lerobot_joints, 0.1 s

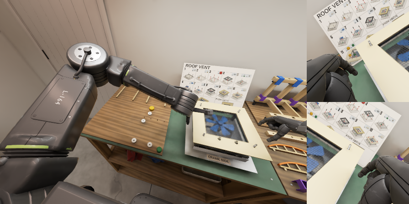R joints 111 89 -113 111 85 -48 28, 489 -382 151, 2 23 -97, 100 1 3, 46, tips 13 -1 105, 13 79 105, 5 36 62, -8 34 55, -18 33 50. L joints 110 15 -111 112 60 -66 113, 488 -59 154, 3 -20 -98, -100 -1 -3, 47, tips 13 1 104, 12 -80 106, 5 -37 63, -8 -34 56, -18 -33 50. Torso joints 727. Base. Camera 134 18 543, 71 19 -68, 26 -97 0
{"right_j1.pos": 111.0, "right_j2.pos": 88.7, "right_j3.pos": -112.6, "right_j4.pos": 111.2, "right_j5.pos": 84.9, "right_j6.pos": -48.1, "right_j7.pos": 27.8, "right_grip.pos": 57, "right_thumb_x.pos": 12.6, "right_thumb_y.pos": -0.7, "right_thumb_z.pos": 104.8, "right_index_x.pos": 12.6, "right_index_y.pos": 79.3, "right_index_z.pos": 105.2, "right_middle_x.pos": 5.4, "right_middle_y.pos": 36.5, "right_middle_z.pos": 62.4, "right_ring_x.pos": -8.2, "right_ring_y.pos": 34.3, "right_ring_z.pos": 55.0, "right_little_x.pos": -18.1, "right_little_y.pos": 33.2, "right_little_z.pos": 49.5, "left_j1.pos": 110.2, "left_j2.pos": 15.1, "left_j3.pos": -111.2, "left_j4.pos": 111.9, "left_j5.pos": 59.7, "left_j6.pos": -65.7, "left_j7.pos": 112.7, "left_grip.pos": 58, "left_thumb_x.pos": 12.9, "left_thumb_y.pos": 1.0, "left_thumb_z.pos": 104.4, "left_index_x.pos": 12.2, "left_index_y.pos": -79.6, "left_index_z.pos": 105.6, "left_middle_x.pos": 4.9, "left_middle_y.pos": -36.8, "left_middle_z.pos": 62.6, "left_ring_x.pos": -8.0, "left_ring_y.pos": -34.3, "left_ring_z.pos": 55.6, "left_little_x.pos": -18.3, "left_little_y.pos": -32.9, "left_little_z.pos": 50.0, "t1.pos": 726.5, "forward.pos": 0.0, "left.pos": 0.0, "turn_left.pos": 0.0}

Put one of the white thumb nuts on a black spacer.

{"right_j1.pos": 113.2, "right_j2.pos": 83.7, "right_j3.pos": -109.7, "right_j4.pos": 105.3, "right_j5.pos": 95.0, "right_j6.pos": -52.9, "right_j7.pos": 10.7, "right_grip.pos": 57, "right_thumb_x.pos": 12.7, "right_thumb_y.pos": -0.2, "right_thumb_z.pos": 104.8, "right_index_x.pos": 12.7, "right_index_y.pos": 78.7, "right_index_z.pos": 105.5, "right_middle_x.pos": 5.4, "right_middle_y.pos": 36.5, "right_middle_z.pos": 61.9, "right_ring_x.pos": -8.2, "right_ring_y.pos": 34.3, "right_ring_z.pos": 55.1, "right_little_x.pos": -17.9, "right_little_y.pos": 33.2, "right_little_z.pos": 49.6, "left_j1.pos": 116.2, "left_j2.pos": 27.6, "left_j3.pos": -113.0, "left_j4.pos": 118.1, "left_j5.pos": 64.3, "left_j6.pos": -59.5, "left_j7.pos": 96.7, "left_grip.pos": 57, "left_thumb_x.pos": 12.2, "left_thumb_y.pos": 0.3, "left_thumb_z.pos": 104.4, "left_index_x.pos": 12.2, "left_index_y.pos": -78.9, "left_index_z.pos": 105.6, "left_middle_x.pos": 5.0, "left_middle_y.pos": -36.8, "left_middle_z.pos": 62.7, "left_ring_x.pos": -8.0, "left_ring_y.pos": -34.3, "left_ring_z.pos": 55.1, "left_little_x.pos": -18.2, "left_little_y.pos": -32.9, "left_little_z.pos": 50.0, "t1.pos": 725.9, "forward.pos": 0.0, "left.pos": 0.0, "turn_left.pos": 0.0}
